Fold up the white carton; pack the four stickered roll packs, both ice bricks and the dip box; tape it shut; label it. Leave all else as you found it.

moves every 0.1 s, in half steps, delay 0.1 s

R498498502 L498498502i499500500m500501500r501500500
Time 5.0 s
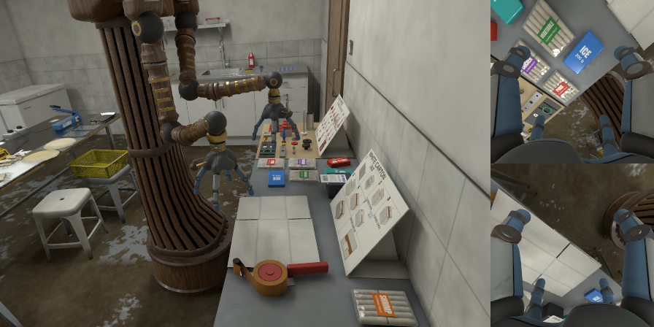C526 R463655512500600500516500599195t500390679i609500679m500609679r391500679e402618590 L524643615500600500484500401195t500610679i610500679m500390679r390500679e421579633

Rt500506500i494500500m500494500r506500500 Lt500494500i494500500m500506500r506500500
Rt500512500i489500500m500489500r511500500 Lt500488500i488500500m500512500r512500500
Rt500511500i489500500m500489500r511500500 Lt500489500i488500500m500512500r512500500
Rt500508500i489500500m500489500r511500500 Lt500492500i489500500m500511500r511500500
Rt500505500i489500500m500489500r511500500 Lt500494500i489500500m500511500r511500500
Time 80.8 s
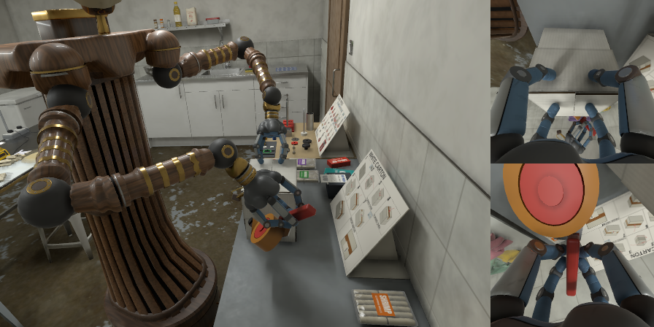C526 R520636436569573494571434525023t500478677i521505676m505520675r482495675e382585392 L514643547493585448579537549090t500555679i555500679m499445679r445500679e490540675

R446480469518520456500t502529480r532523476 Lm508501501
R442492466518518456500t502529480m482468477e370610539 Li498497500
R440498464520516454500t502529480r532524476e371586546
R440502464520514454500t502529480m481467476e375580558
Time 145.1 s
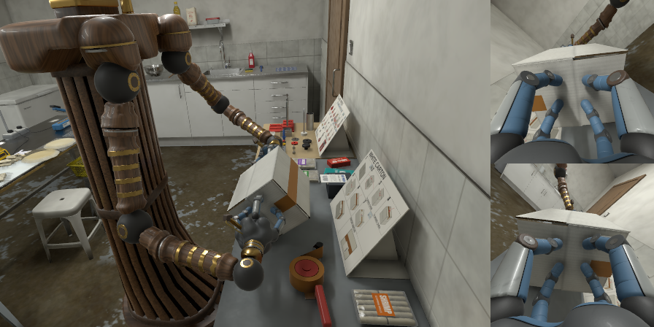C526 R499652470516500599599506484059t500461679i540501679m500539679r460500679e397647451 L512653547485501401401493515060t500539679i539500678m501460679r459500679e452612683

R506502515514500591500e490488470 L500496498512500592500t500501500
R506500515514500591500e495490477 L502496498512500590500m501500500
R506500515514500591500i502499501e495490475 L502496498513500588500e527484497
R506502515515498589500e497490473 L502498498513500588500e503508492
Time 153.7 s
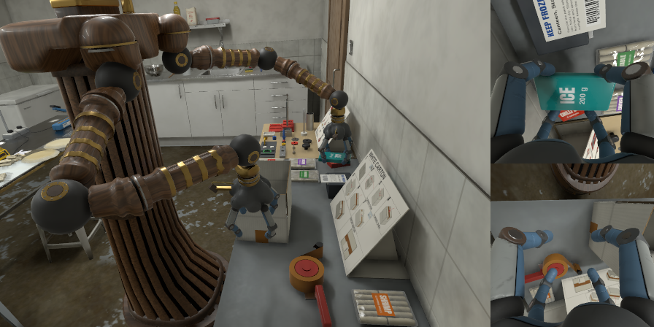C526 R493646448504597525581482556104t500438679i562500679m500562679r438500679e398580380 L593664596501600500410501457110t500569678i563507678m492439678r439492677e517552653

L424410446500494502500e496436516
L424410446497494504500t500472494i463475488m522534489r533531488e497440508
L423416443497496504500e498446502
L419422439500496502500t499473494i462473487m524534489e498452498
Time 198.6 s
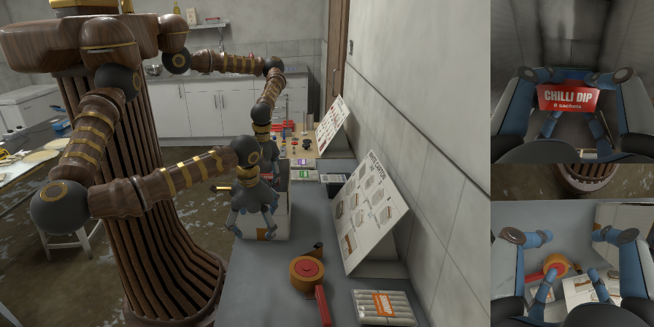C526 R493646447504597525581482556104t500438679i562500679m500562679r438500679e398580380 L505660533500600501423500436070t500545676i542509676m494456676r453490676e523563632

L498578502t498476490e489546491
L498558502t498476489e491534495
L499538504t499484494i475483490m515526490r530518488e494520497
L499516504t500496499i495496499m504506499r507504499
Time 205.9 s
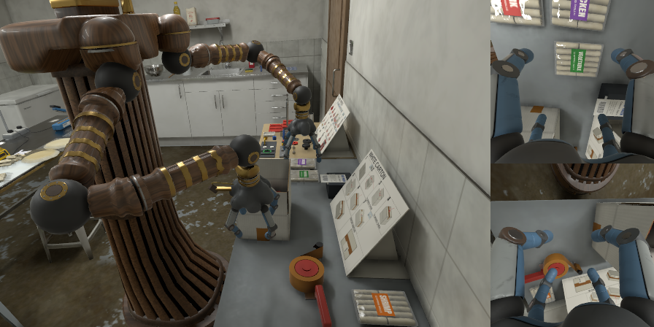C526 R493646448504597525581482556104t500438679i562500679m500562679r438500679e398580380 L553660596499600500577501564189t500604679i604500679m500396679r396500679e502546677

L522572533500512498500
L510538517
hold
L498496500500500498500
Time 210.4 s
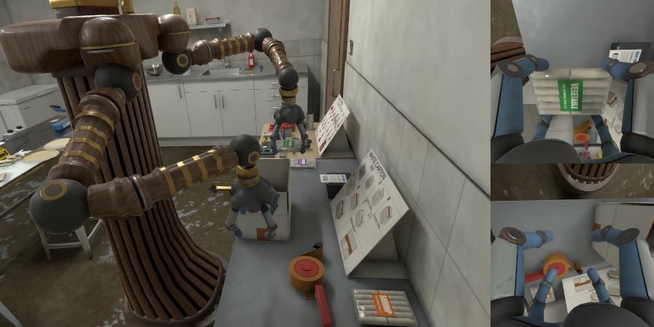C526 R493646447504597525581482556104t500438679i562500679m500562679r438500679e399580380 L533632561500600501581499559150t500584679i576506679m494415681r417494679e514532659

L442500404t499471499i458471490m521540497e540514410
L442502404t499471498m522540496e536516410
L444496402t499471498i458470489e531516403
L442500404t499471498m523540496e527516401
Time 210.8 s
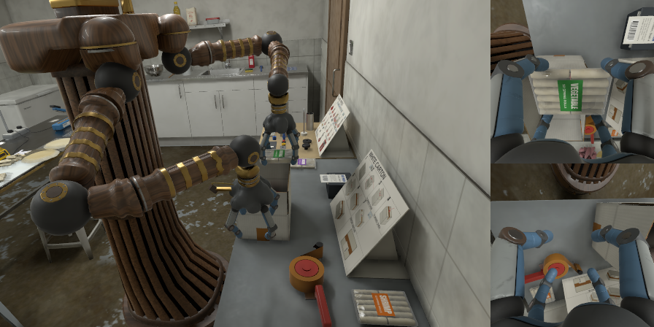C526 R493646447504597526581482556104t500438679i562500679m500562679r438500679e398580381 L521633539500600501581500559150t500584680i576506679m494414681r417494679e523535639

L442502404t499471498i457470489e522518396
L444498404498498500500t499471498m524540496e516514393
L442502406t499471498e512522395
L450498421t498471498m525540496e504514410
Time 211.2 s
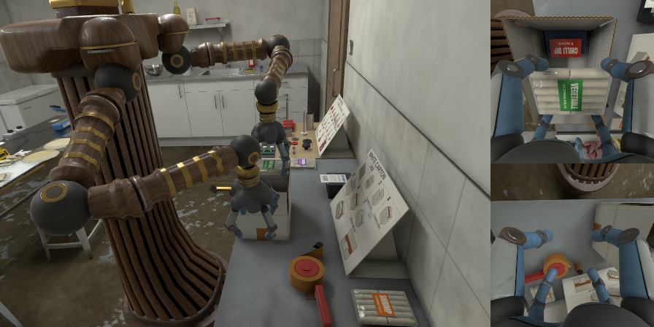C526 R493647447504597525581482556104t500438679i562500679m500562679r438500679e398581380 L508634517500600501580500559150t500584680i576506679m494414681r417494679e529538615

L473498460t498471498
L493496493t498471498m526540495
Lt498471498
Lt498471498m527540495
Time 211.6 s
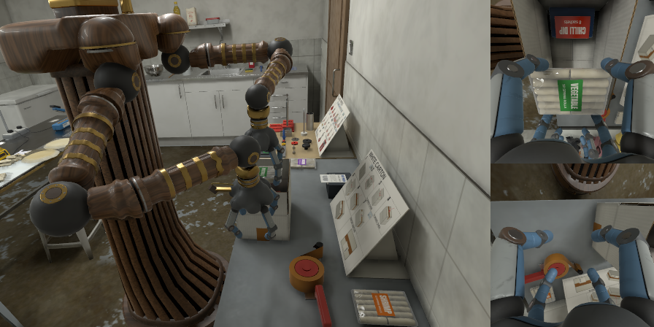C526 R493647447504597526581482556104t500438679i562500679m500562679r438500679e398581380 L502634505500600501580500560150t500584680i576506679m495414681r417494679e529539603

Lt498471498
L498500500t498471498m528540495
L502524500500502500500t498471498
L504558503t498471498m529540495
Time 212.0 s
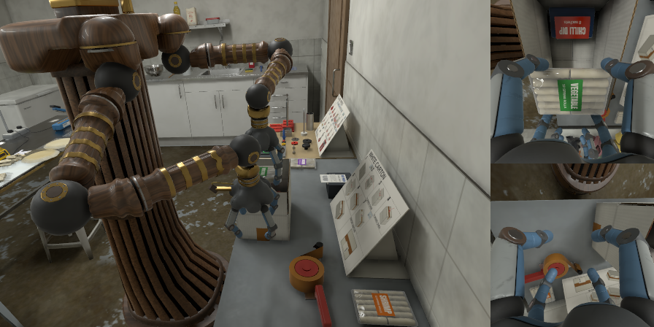C526 R493646447504597525581482556104t500438679i562500679m500562679r438500679e398581381 L502634505500600500580500560150t500584680i576506679m495414681r417494679e529540603

L504584503t498471498e498548488
L499596504t498471498e496556487
L497598504t498471498m530540494e493564489
L497600504t498471498e492562487
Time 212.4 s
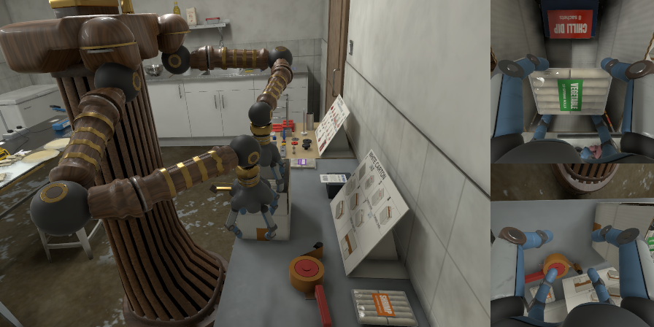C526 R493646447504597525581482556104t500438679i562500679m500562679r438500679e398581380 L503651505499600501581500559150t500584680i576506679m495414681r417494679e529550601

L497600504t498471498e490560487
L498600502t498471498e488562486
L498592502t498471498e486560486
L498580502t498471498e486552486
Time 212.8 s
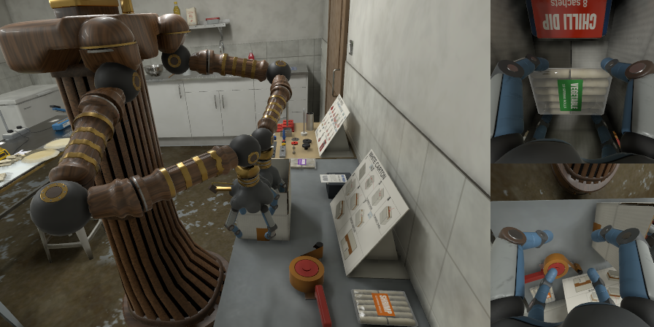C526 R493646447504597525581482556104t500438679i562500679m500562679r438500679e398581380 L503675505499600501581500559150t500584680i576506679m495414681r417494679e526564599

L498562502t498471498e489536489
L496546503t499475499i458478492m520538497r548522492
L498524502t499490501i483490499m508516501r520510500
Lt500501500i501500500m500499500r500500501
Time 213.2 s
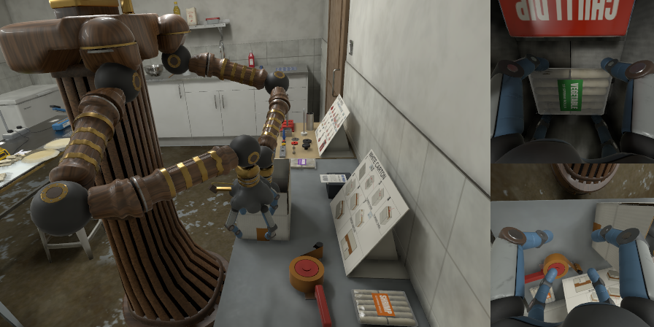C526 R493646447504597525581482556104t500438679i562500679m500562679r438500679e398581380 L503690505500600500581500559150t500584680i576506679m495414681r417494679e524573596

Lt500501500i501499500r499500500
Lt500501500i502498500m501498500r498501500
Lt500502500i502498501m501498501r498501500
Lt500504500i505497501m502494501r495502500
Lt500511499i517495500m504484499r488505500
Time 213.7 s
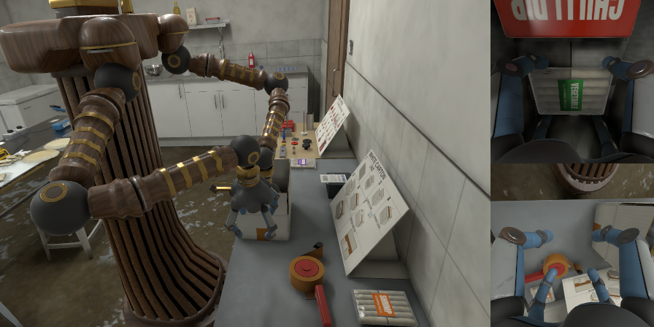C526 R493646447504597525581482556104t500438679i562500679m500562679r438500679e398581380 L503690506499600499581501559154t500587680i579508679m494413681r415493679e524573597

Lt500513499i521494499m506477497r484506499
Lt500507499i514495499m506478495r484506498
Lt500500499i503497499m503482495r486506498
Lt500497500i498499500m501486495r491504498
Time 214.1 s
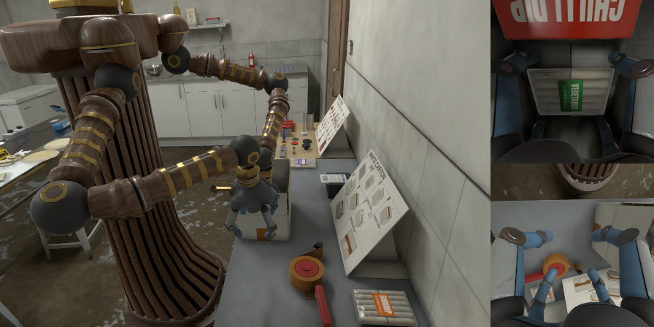C526 R493646448504597525581482556104t500438679i562500679m500562679r438500679e398581380 L503691506500600499581501559184t500599679i599501679m501396680r403499679e524574597

Lm499489496
Li499500500m498492496r504499500
Lm497493497r507498501
L498488502m497494497r507498501
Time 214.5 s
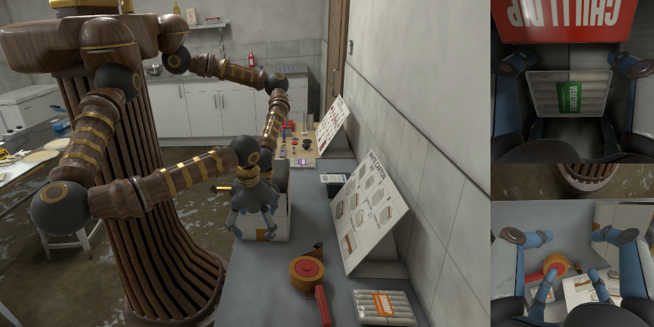C526 R493646447504597525581482556104t500438679i562500679m500562679r438500679e398581380 L503691506500600500581500559188t500597679i597500679m503390678r396503678e524573596

L498474502m496495497r506498501
L498452500m496496498
L498432500m495497498
L498404500m496498499e515442510
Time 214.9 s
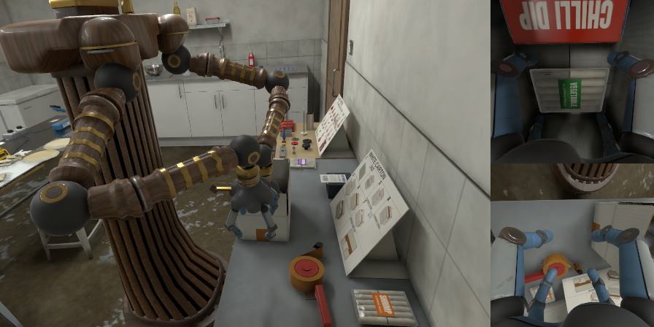C526 R493646447504597525581482556104t500438679i562500679m500562679r438500679e398581380 L503686506500600500581500558188t500596679i597500679m502389677r404500679e525571597

L498376500m496499499r499500500e517426510
L498362500m497499499e515422512
L498362502m497499499e512420516
L500362502m498499500e508424515
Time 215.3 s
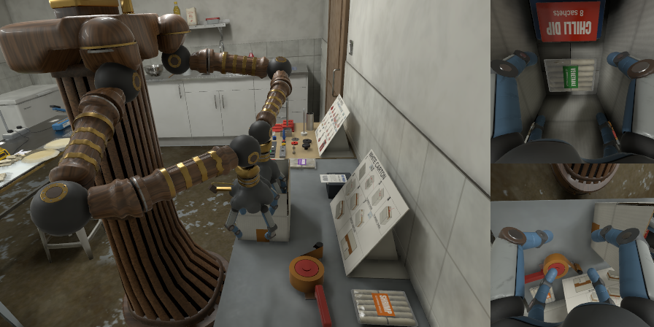C526 R493647447504597526581482556104t500438679i562500679m500562679r438500679e398581380 L503661505501600500581500558185t500596679i597500679m499391678r403500679e528556600

Re506500501 L499366506t500505500i504500500m499495500r496500500e504426517
L515396540t500508500i507500500r493500500e502438547
L533438583t500506500m502500501e496458590
L546472613m502503501e489474616
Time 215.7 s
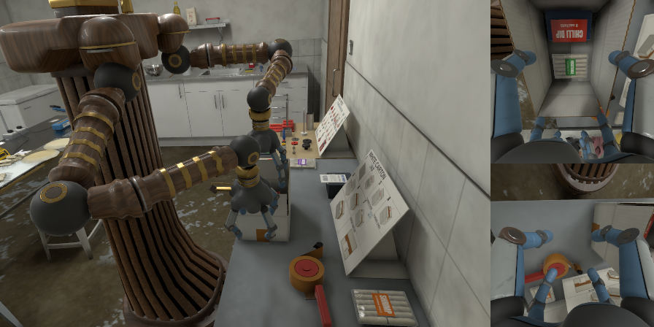C526 R493647447504597526581482556104t500438679i562500679m500562679r438500679e398580381 L504634508501600500581500559195t500601679i600500679m498387677r399500679e529539607

L550492626m502503501e480486624
Re502498500 L554500628m501503501e469488625
L552502624m500503500e464490620
Re502498500 L551502622m500504500e459486614
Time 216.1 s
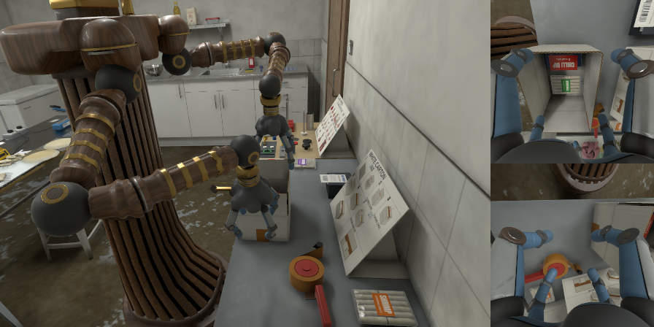C526 R493646448504597526581482556104t500438679i562500679m500562679r438500679e398581380 L516631535500600499581500559195t500604679i604500679m500390678r396500679e524535636

L550504624502502500500m500504500e451490611
L552502624m500503500e446486604
L550506624m500502500e443492595
L553510622e442494587
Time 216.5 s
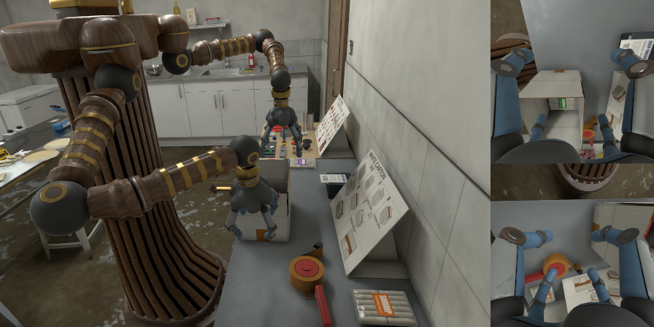C526 R493647447504597526581482556104t500438679i562500679m500562679r438500679e398581380 L527632562500600500582501558189t500604679i604500679m500395679r396500679e513532661

L551520622e443500577
L547534615e449508564
L547544607e457520549
L543556600502502498500e462532541
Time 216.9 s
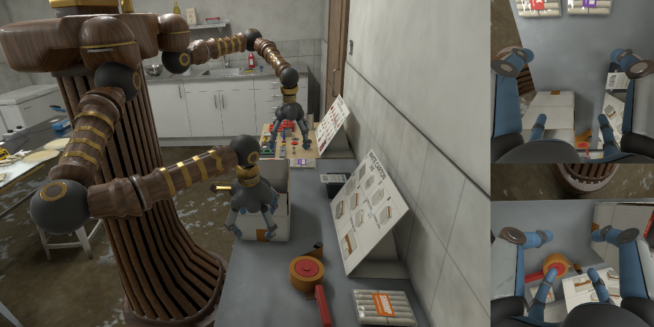C526 R493646448504597525581482556104t500438679i562500679m500562679r438500679e398580381 L539637589499600499582501558188t500604679i604500679m500396679r396500679e500532679

Re506502501 L542562596e467532534
L538566596e474532527
L538568596e475534523
L540566596500500498500e475540521
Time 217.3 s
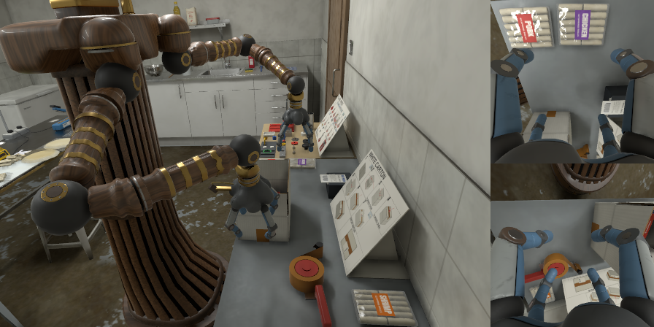C526 R493646448504597525581482556104t500438679i562500679m500562679r438500679e398581381 L549651611499600500582501557188t500604679i604500679m500396679r396500679e491539688

L540566592e480542516
L540566594e487538508
L539564590
L524542562502500498500
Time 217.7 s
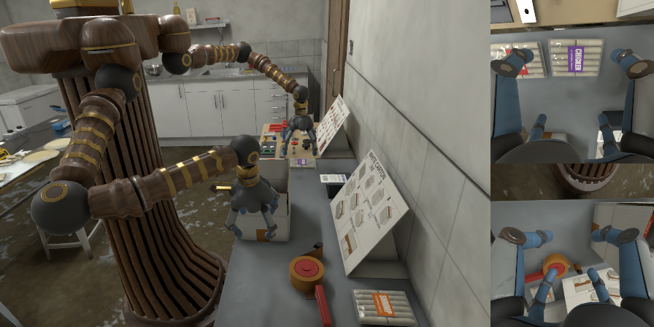C526 R493646448504597525581482556104t500438679i562500679m500562679r438500679e398581380 L558666632499600499583501556188t500604679i604500679m500396679r396500679e486548692

L507514521
L500498500
hold
hold
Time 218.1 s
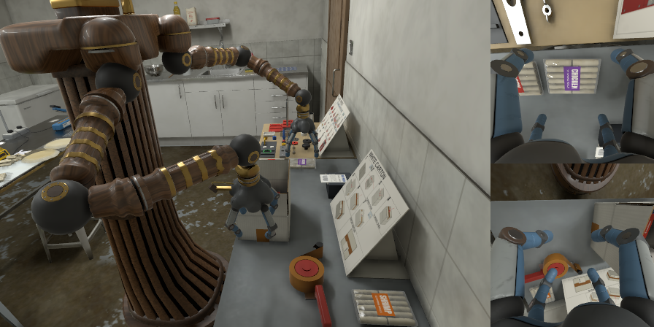C526 R493646448504597525581482556104t500438679i562500679m500562679r438500679e398581380 L561672640499600500583501556188t500604679i604500679m500396679r396500679e485552692

hold
hold
L498498498
hold
